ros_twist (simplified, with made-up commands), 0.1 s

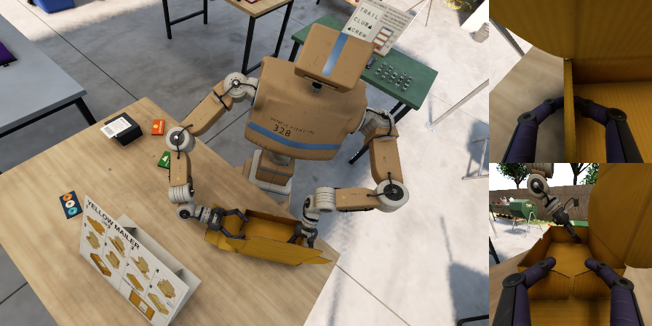R 452 -120 76, 1 99 -15, 100 -1 0, 45, tips 0 -31 146, 0 30 147. L 492 122 26, 65 0 -76, 1 -100 0, 3, tips 0 9 140, 0 -11 142. Base. Camera 721 -193 952, -54 2 -84, -20 97 15

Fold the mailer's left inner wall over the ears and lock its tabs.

right_twist: {linear: {x: 0.000, y: 0.000, z: 0.000}, angular: {x: 0.00, y: 0.00, z: 0.00}}
right_gripper: {position: 0.052}
right_thumb: {thumb_x: 0.000, thumb_y: 0.000, thumb_z: 0.000}
right_index: {index_x: 0.000, index_y: 0.000, index_z: 0.000}
left_twist: {linear: {x: 0.000, y: 0.000, z: 0.000}, angular: {x: 0.00, y: 0.00, z: 0.00}}
left_gripper: {position: 0.000}
left_thumb: {thumb_x: 0.000, thumb_y: 0.000, thumb_z: 0.000}
left_index: {index_x: 0.000, index_y: 0.000, index_z: 0.000}
cmd_vel: {linear: {x: 0.000, y: 0.000}, angular: {z: 0.00}}
